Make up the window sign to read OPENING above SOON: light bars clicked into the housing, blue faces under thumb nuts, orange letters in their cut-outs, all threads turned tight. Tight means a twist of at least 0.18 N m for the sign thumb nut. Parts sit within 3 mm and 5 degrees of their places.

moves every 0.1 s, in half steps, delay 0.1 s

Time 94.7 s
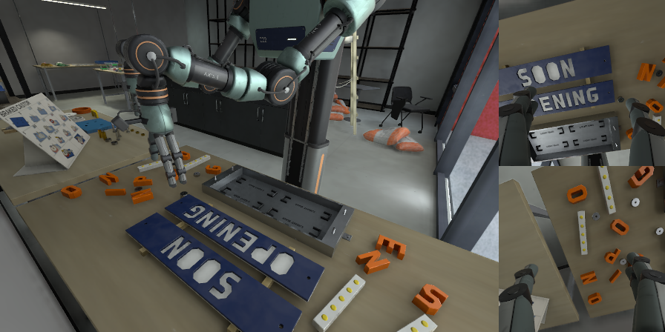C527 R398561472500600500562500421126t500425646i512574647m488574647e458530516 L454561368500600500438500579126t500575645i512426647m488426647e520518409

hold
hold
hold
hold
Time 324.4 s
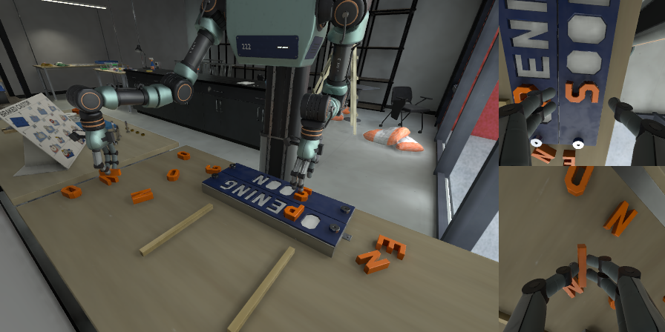C527 R386592418500600506493494600006t500489645i512513646m488512646e435534479 L549591405501600500559500581077t500548645i512454647m488454646e587543475

B486524500
B481533500
B477540499
B472548499
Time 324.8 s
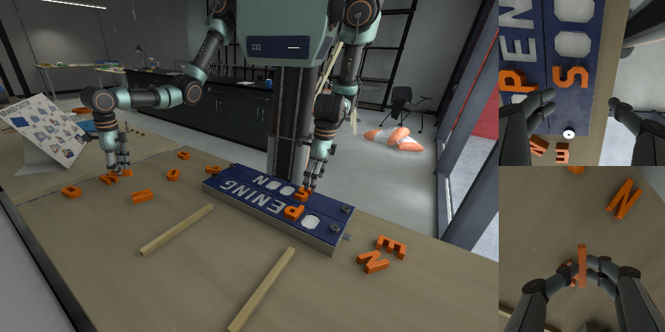C527 R402592418500600506493494600006t500489645i512513646m488512646e450534479 L564591405501600500559500581077t500548645i512454647m488454646e603543475

B470552500
B468555500
B467557499
B467556499
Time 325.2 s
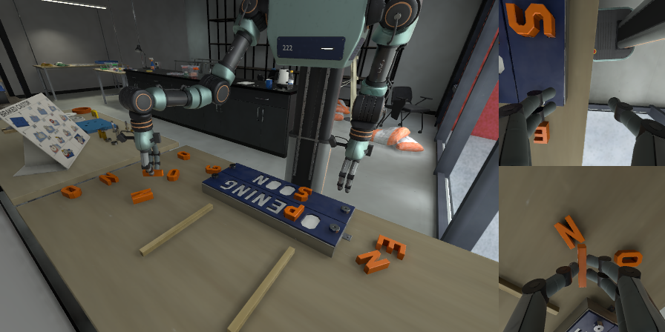C527 R426592418500600506493494600006t500489645i512513646m488512646e470534479 L588591405500600500559500581077t500548645i512454647m488454646e622543475

B468555499
B470552500
B474546500
B477540500
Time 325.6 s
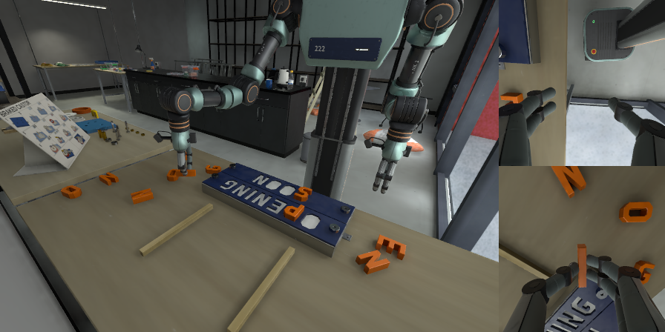C527 R454591418499600506493494600006t500489645i512513646m488512646e498534479 L616591405500600500559500581077t500548645i512454647m488454646e650543474

B482531499
R493502503 L493498503500500500500 B486523499
B492513500
hold
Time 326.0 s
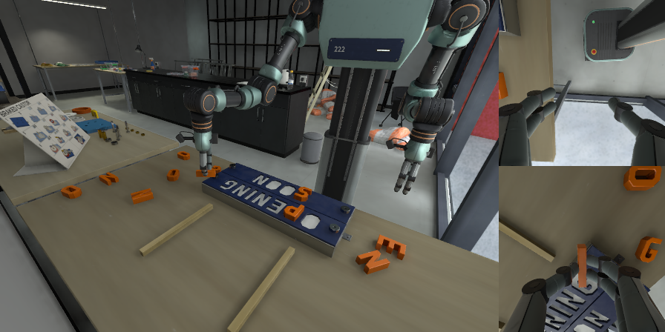C527 R468591418499600506493494600006t500489645i512513646m488512646e515534479 L631592405500600500559500580077t500548645i512454647m488454646e667543474

L496498502
hold
hold
hold
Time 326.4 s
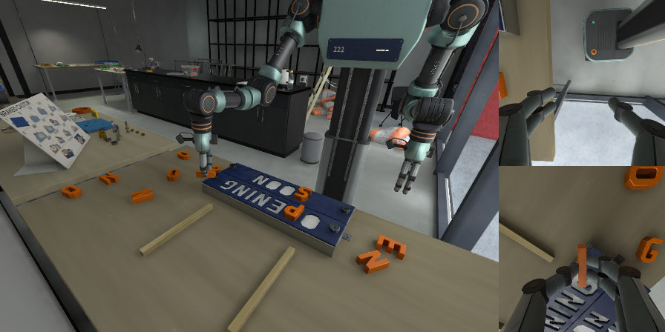C527 R467592418500600506493494600006t500489645i512513646m488512646e516534479 L630591405500600500559500580077t500548645i512454647m488454646e668543474

hold
hold
hold
hold
